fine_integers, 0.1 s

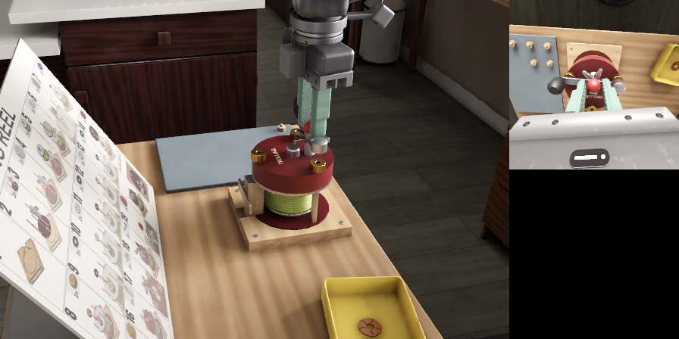R 546 112 156, 0 0 -100, -57 82 0, 26. Camera 480 811 515, 17 -83 -53, -98 -21 1
54644,11218,15636,9303,-29976,18,2591

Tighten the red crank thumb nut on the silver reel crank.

54707,11191,15609,14941,-27589,25,2533
